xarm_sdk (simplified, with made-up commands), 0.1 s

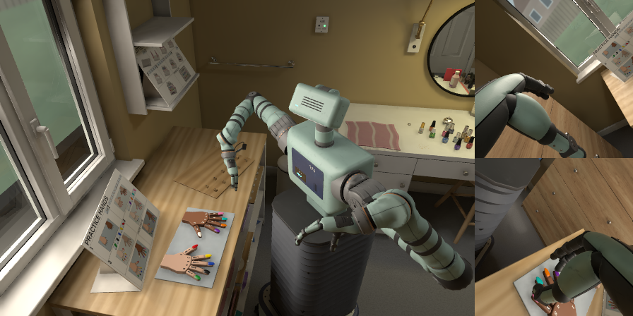R 261 -282 945, 0 0 -100, 33 94 0, 38, tips 15 14 103, 15 74 108, 3 57 99. L 355 363 1250, 38 -18 -91, -82 38 -42, 81, tips 13 10 103, 18 -89 104, 3 -90 105. Base. Camera 783 802 1930, -37 -73 -58, -88 47 -3
right.set_servo_cartesian([260.6, -282.1, 944.7, -180.0, 0.3, 160.9])
right.set_gripper_position(405)
right.move_thumb(14.6, 14.4, 103.1)
right.move_index(15.0, 74.1, 107.7)
right.move_middle(2.5, 56.7, 98.7)
left.set_servo_cartesian([355.3, 362.6, 1249.8, -155.2, 0.1, -115.0])
left.set_gripper_position(850)
left.move_thumb(12.8, 10.4, 103.3)
left.move_index(17.8, -89.1, 104.2)
left.move_middle(3.4, -89.5, 105.2)
base.move(0.0, 0.0, 0.0)

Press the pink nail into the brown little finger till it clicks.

right.set_servo_cartesian([260.5, -282.0, 944.7, -180.0, 0.3, 160.9])
right.set_gripper_position(850)
right.move_thumb(12.6, -10.6, 103.2)
right.move_index(17.8, 89.0, 104.4)
right.move_middle(3.6, 87.7, 104.7)
left.set_servo_cartesian([355.4, 362.6, 1249.7, -155.2, 0.1, -115.0])
left.move_thumb(12.7, 10.3, 103.3)
left.move_index(17.8, -89.1, 104.3)
